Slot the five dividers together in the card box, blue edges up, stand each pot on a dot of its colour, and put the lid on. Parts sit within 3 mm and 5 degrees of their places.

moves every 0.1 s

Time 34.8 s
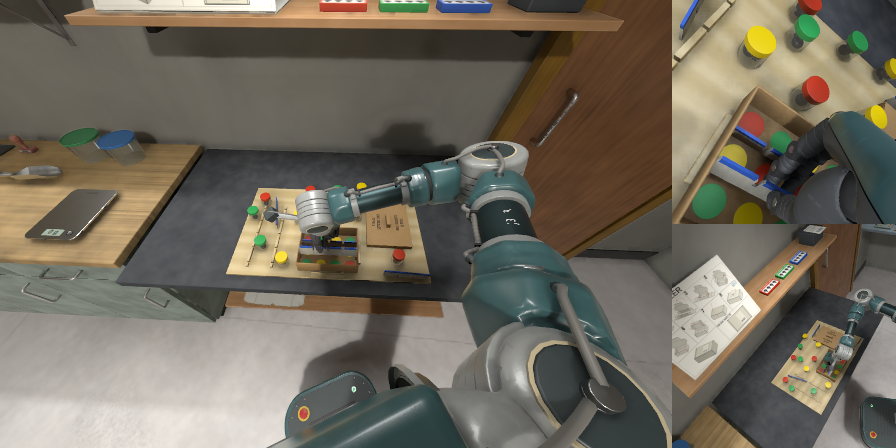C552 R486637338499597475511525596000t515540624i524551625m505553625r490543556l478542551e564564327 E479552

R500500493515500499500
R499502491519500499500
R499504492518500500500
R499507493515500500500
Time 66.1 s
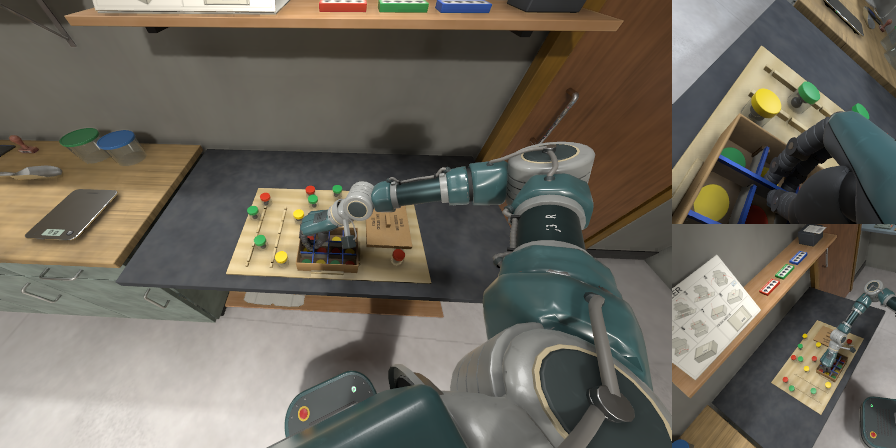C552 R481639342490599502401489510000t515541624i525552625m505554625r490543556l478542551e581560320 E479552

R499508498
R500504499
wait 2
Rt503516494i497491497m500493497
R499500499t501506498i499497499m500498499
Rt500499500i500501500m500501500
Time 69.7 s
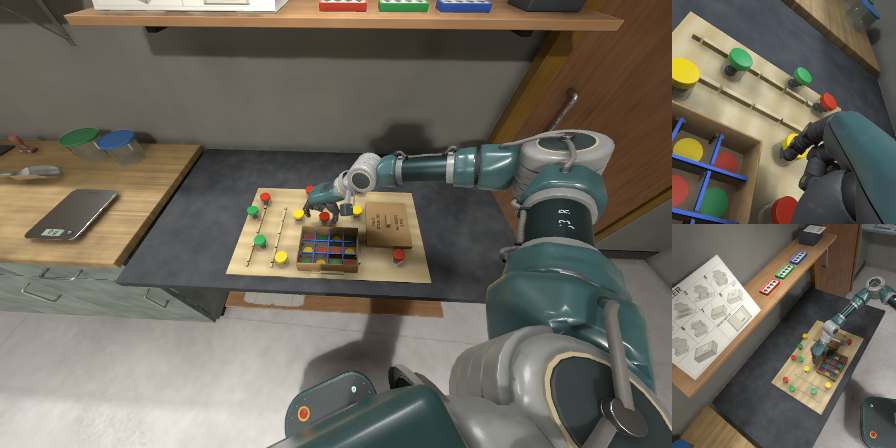C552 R486629360494600505404493528041t515510624i515589625m506544575r490540566l478539559e581555319 E479552

R512503544502514497500t500503500i500495500
R512503544502514497500i500495500
R512503544502514497500t500505500i500496500m500500499
R511503544502513497500t500501500i500498500e484498509
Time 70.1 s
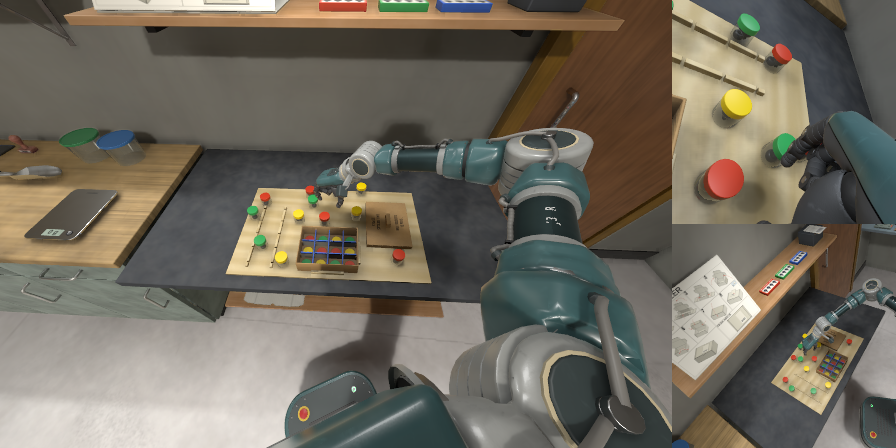C552 R491631379499600507411496546034t515513624i515581625m506544575r490540566l478539559e577556322 E479552

R511503544502513497500t500506500i500493500
R511502543502513497500t500498500i500501500
R510503536501512498500
R507501528502509498500
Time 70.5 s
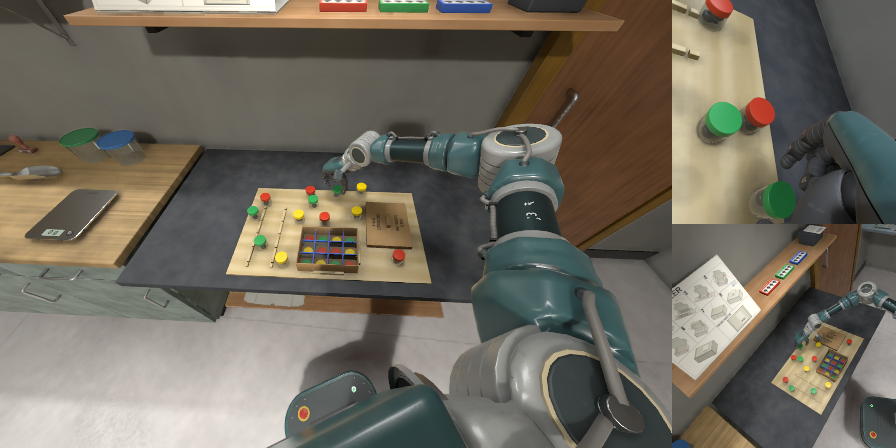C552 R497633399504600508422498563033t515514624i515580625m506544574r490540566l478539559e570556325 E479552

R504500515
R501499504501502499500
hold
hold
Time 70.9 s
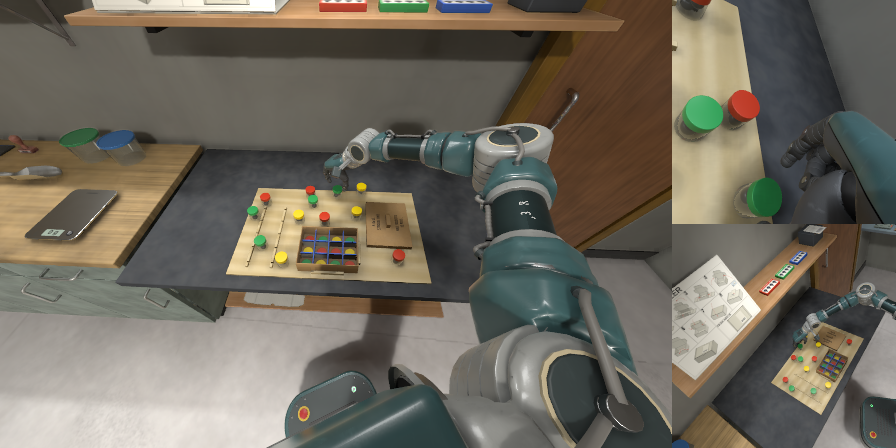C552 R498633401506599509424498565034t515513624i515581625m506544574r490540566l478539559e567557327 E479552

R499505498t500503500i500497500
R499510499t500505500i500495500
R500513499
R499510499t500504500i500495500
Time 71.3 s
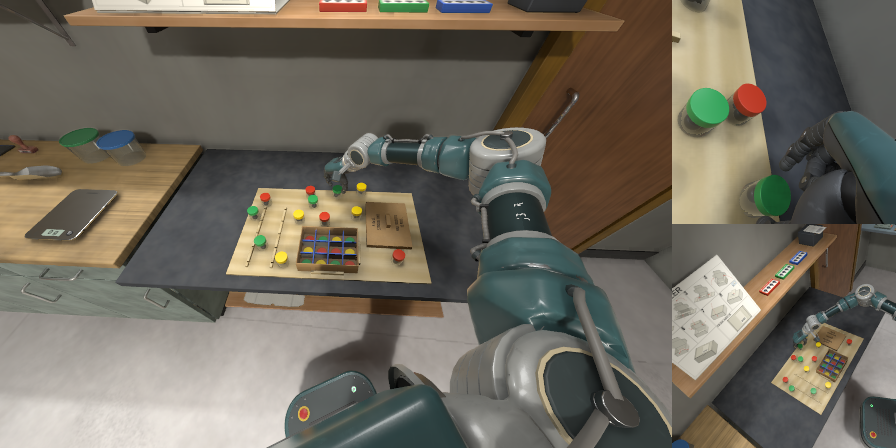C552 R498637402506599509424499565028t515517624i515576625m506544574r490540566l478539559e567559327 E479552

R499505498t500504500i500495500
Ri500495500
R500499498t500504500i500495500m500500501
Rt500504500i500495500
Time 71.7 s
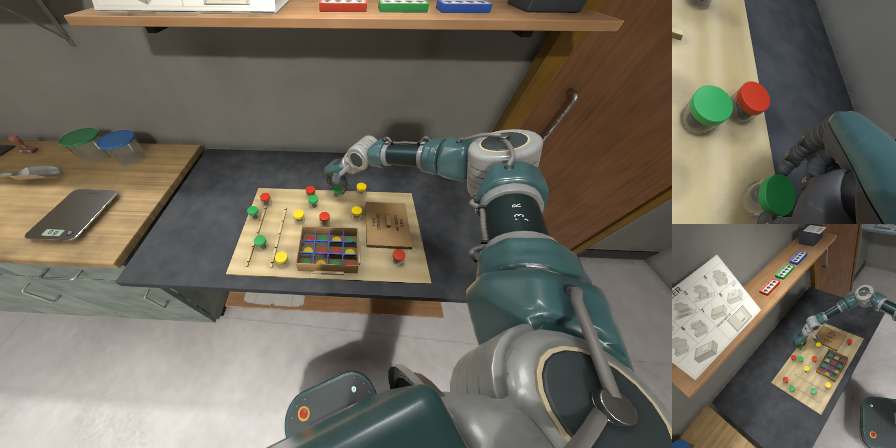C552 R497638402506599509424498565021t516521624i515570626m506544574r490540566l478539559e566559327 E479552

Ri499495500
Rt499504500i499495500
Rt499502500i500496499m500500499
R500498497t500503499m500500497r500500498l500500498
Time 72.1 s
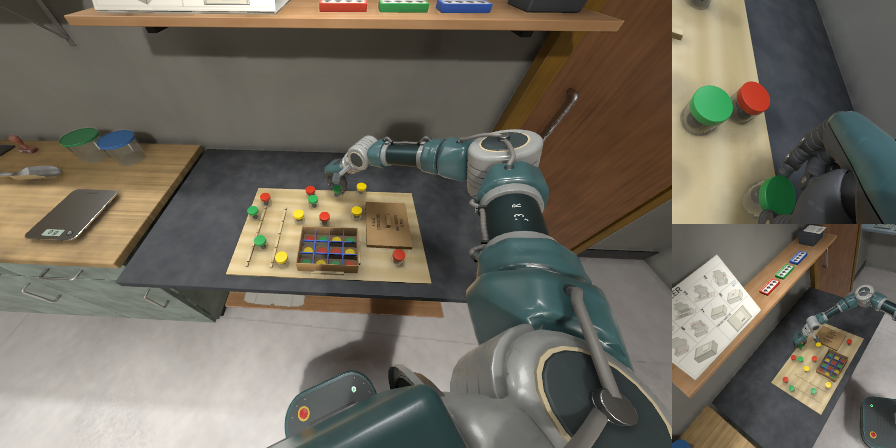C552 R497638402506599509424498565018t515522625i515568626m506544574r490540566l478539559e566559327 E479552

R501488492501500500500t500506499i501493499r500500497
R502476485502501499500t501507499i501494499m500500497l501500497e514482495
R504467472503502498500m500500497r500500497e521475491
R505467459503503497500
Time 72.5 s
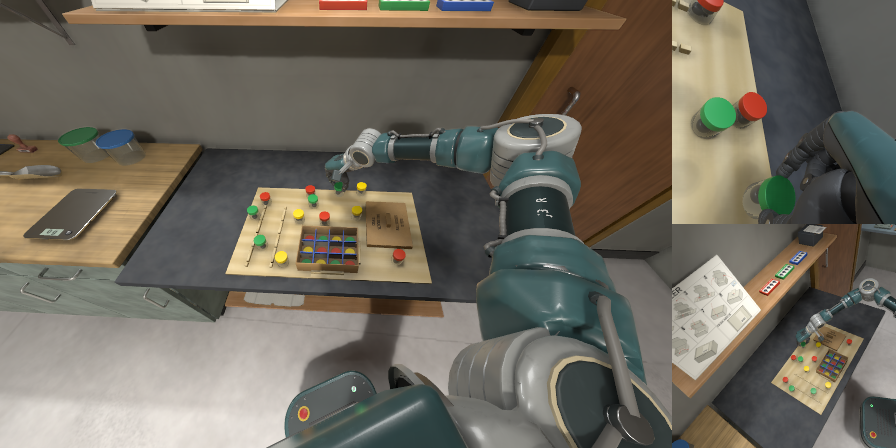C552 R499628394508599512425498566018t515523624i515567626m506544570r490540562l479539556e572552324 E479552

R507476449503504497500t500506499m500500498r500501498l500501499
R508488445503504497500
R508495443504504497500
R507498443504504496500
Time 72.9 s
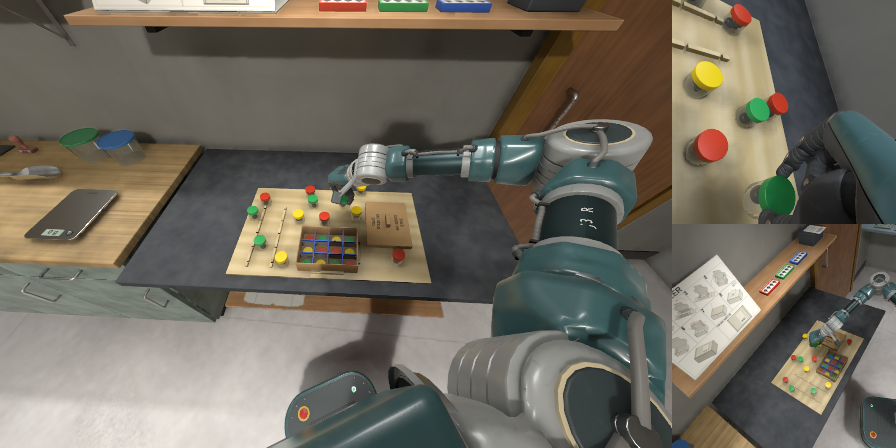C552 R503623371513598517429497570018t515523624i515567626m507544569r490541561l479540555e585550317 E479552

R506500445503504497500e517504486
R505502450502504497500e512502490
R505505458502503497500
R504506466501502498500
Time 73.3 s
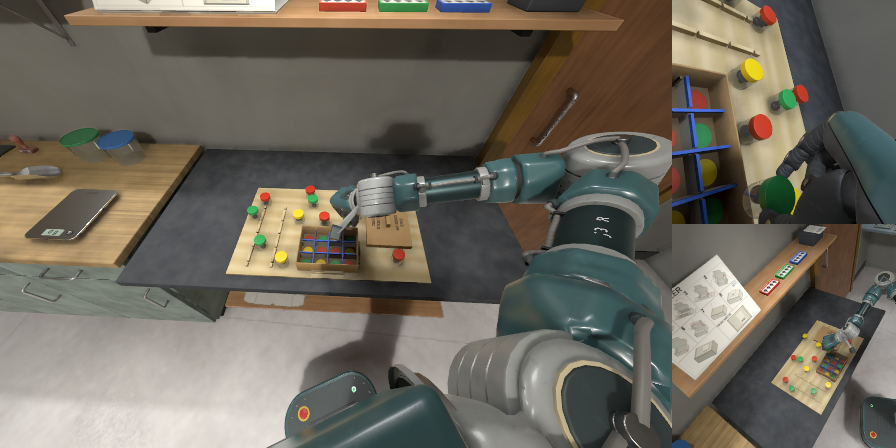C552 R505624353517597520432497574018t515523624i515567626m507544569r490541561l479540555e591552312 E479552

R502504480
R500501492500500499500
hold
R499500499
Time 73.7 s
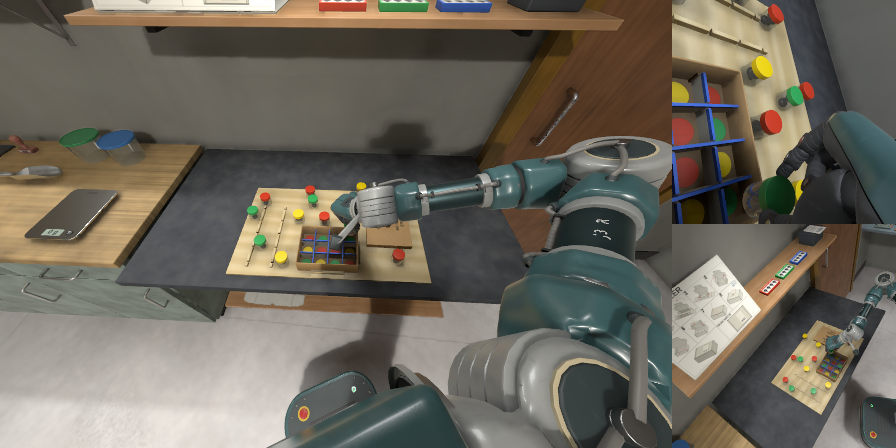C552 R506625349518596520433498574018t515523624i515567626m507544569r490541561l479540555e592553311 E479552

hold
R499503499499499500500
R498507499499498499500
R498514498499497499500
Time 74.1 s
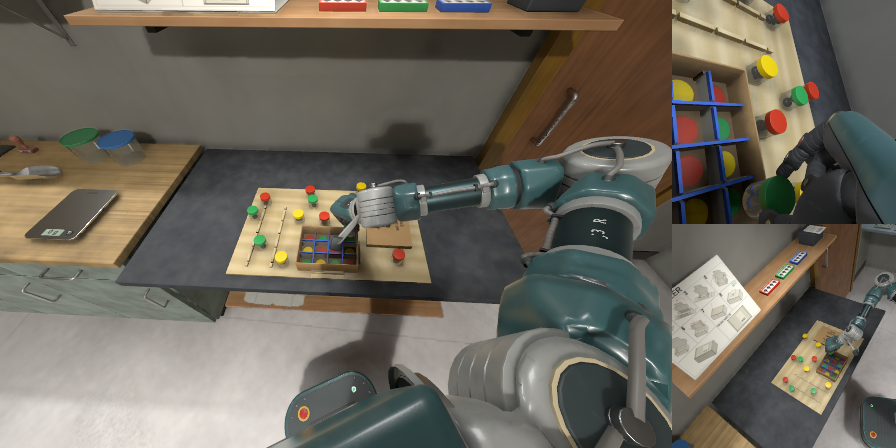C552 R505627349519596519431499573018t515523624i515567626m507544569r490541561l479540555e591553312 E479552

R499519498
R500521498500499500500
R499519498
R499514498
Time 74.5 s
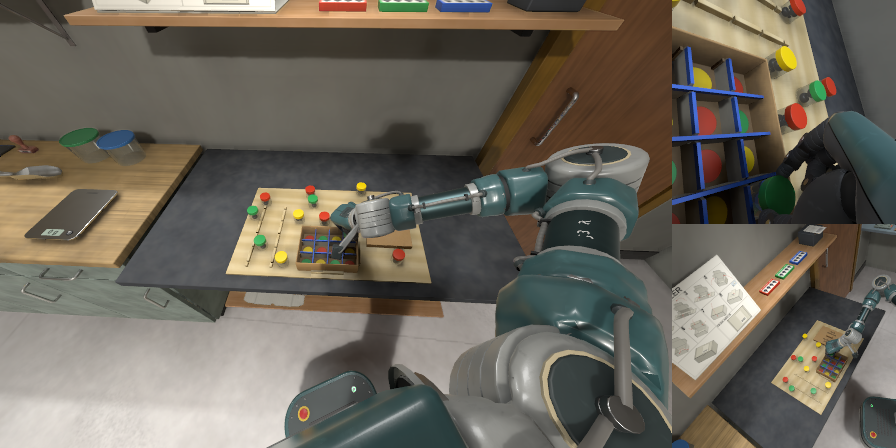C552 R505636349519596519430499572018t515523624i515567626m507544569r490541561l479540555e590556313 E479552

R499509498
hold
hold
hold
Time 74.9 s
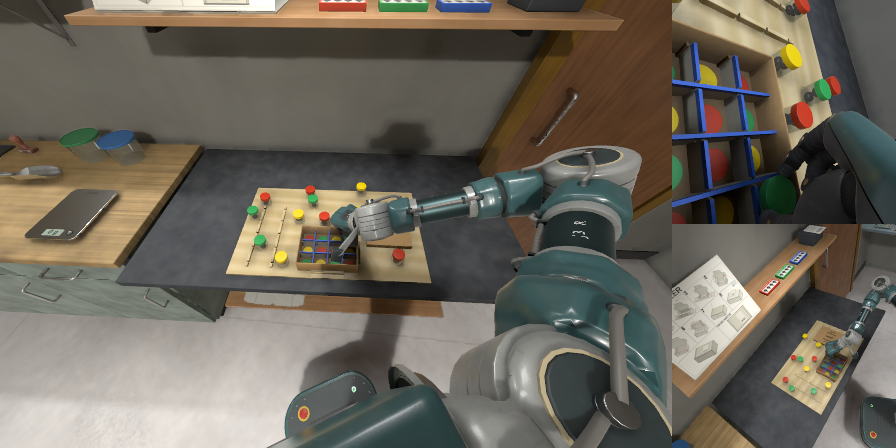C552 R505637349519596519430499572018t514523624i515567626m507544569r490541561l479540555e589558313 E479552

R500500499500499500500t501504499i500496499
R500500499500498500500t500501500i500499500
R500500499500498500500t500499500i500501500
Rt500499500i500501500
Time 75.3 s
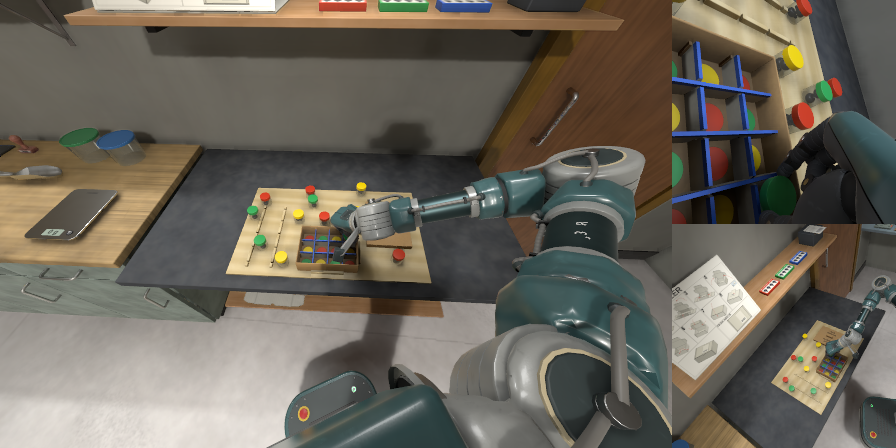C552 R505637349518596519429499570019t514522624i515568626m507544569r490541561l479540555e590557313 E479552

Rt500498500i500502500
Rt500497500i500502500
R498498498t500496500i500503500
R498495498t500496500e501496500
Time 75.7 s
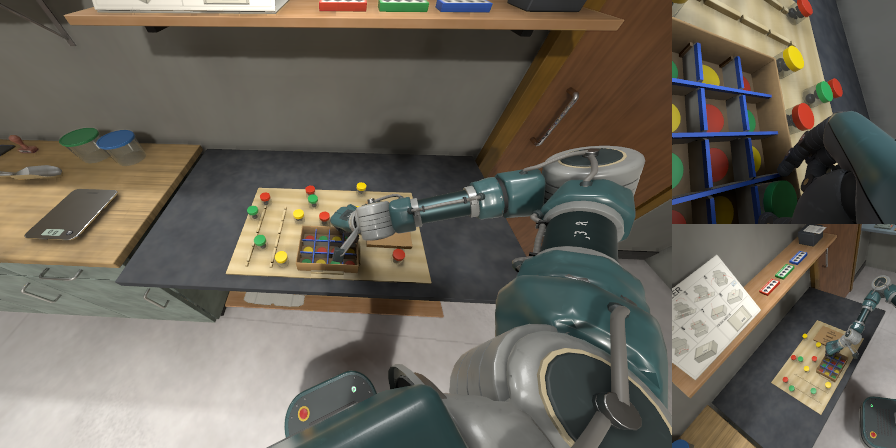C552 R505637349518596519429499570022t515520624i515571626m507544569r490541561l479540555e590557313 E479552

R498486498t500496500e502491499
R496477498t500498500
R483477498498501502500t500501500i500502500m500500502r500500502l500500501
R467483499496501504500t500503500i500501500m500500504l500500502
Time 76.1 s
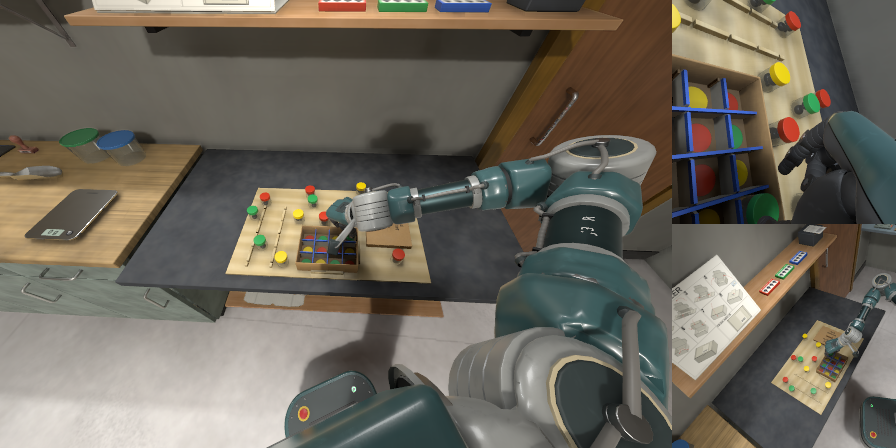C552 R500629349516597517429499570026t515518624i515573626m507544570r490541562l478540556e589554314 E479552

R455491499495501505500m500500504
R450496499494501506500m500500503r500500502l500500502e465499524
R449499498494501507500r500500502e462500522
R449499497494501507500t500501500m500500501r500500502e461501520
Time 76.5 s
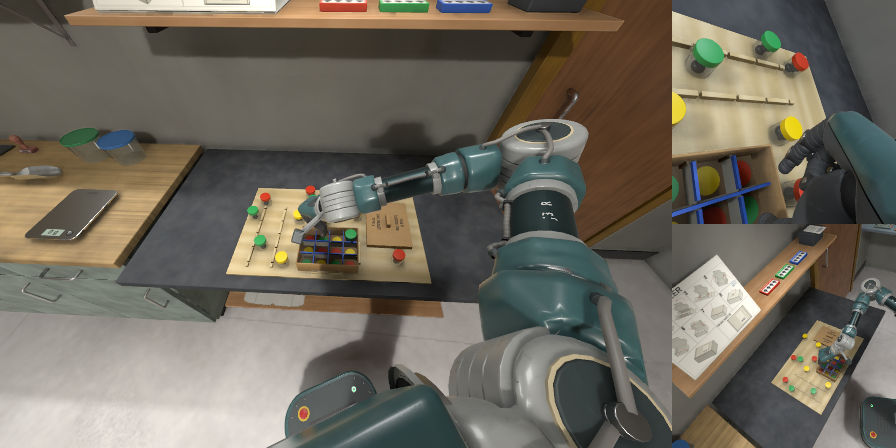C552 R483628348509599510430499571024t515520624i515573626m507544573r490541564l478540558e574553323 E479552

R450499497494501506500r500500502l500499501
R450498498494502506500m500500501
R449499498495502506500r500499501
R449500498495501506500l501500501e461506511
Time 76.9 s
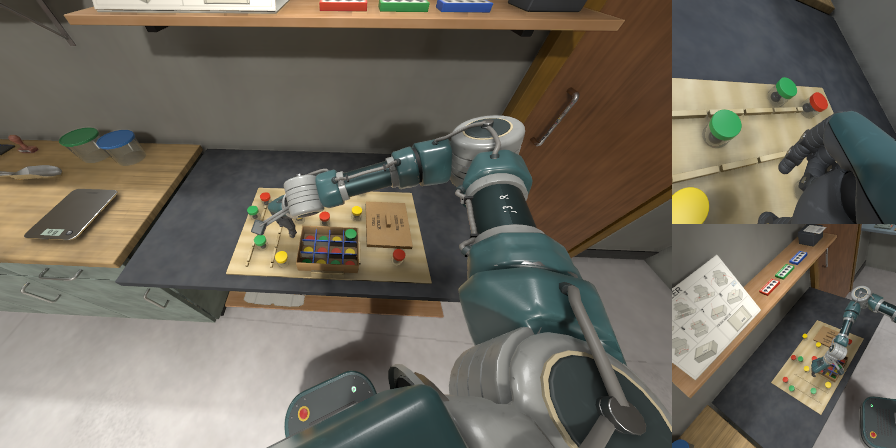C552 R459627347500600500432500573023t515521624i515573626m507544574r490540566l478539559e558555330 E479552

R451503498495501507500e463507508
R455505498495501507500
R466511498496501505500
R478516498
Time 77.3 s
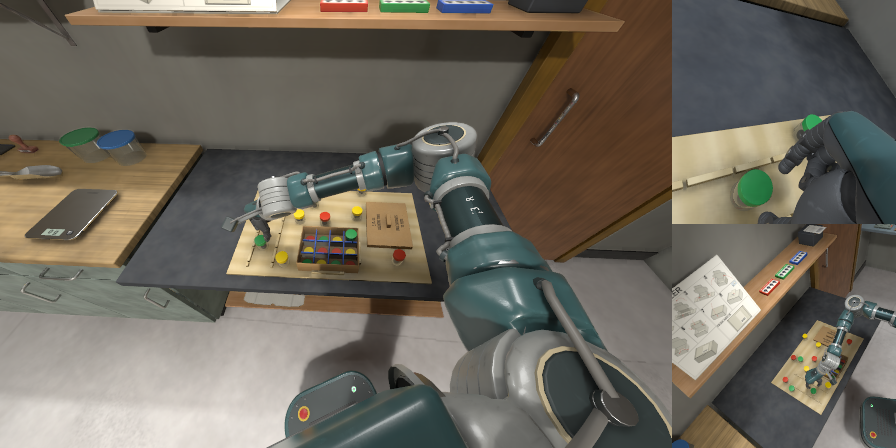C552 R442631347492599493433500574023t515521624i515573626m507544574r490540566l479539560e544560333 E479552

R489510499
hold
hold
hold
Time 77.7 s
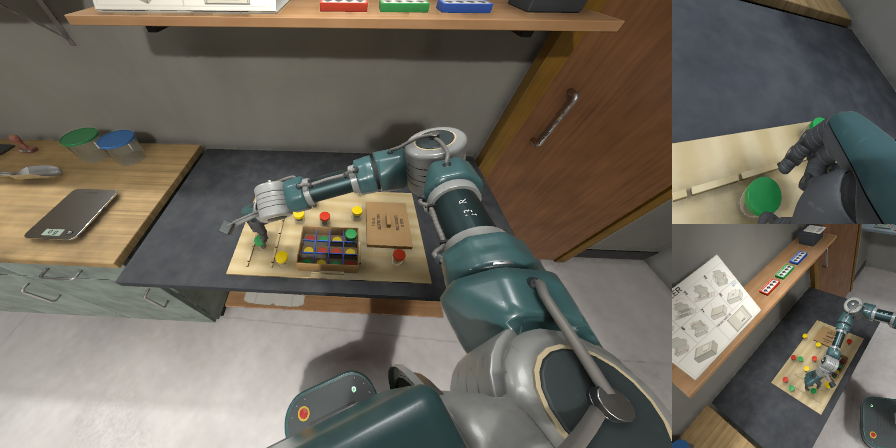C552 R440633347492599493433499574023t515521624i515573626m507544574r490540566l479539560e541562333 E479552

hold
R499505498t500498500i500502499
R499511498500500501500
R499513498
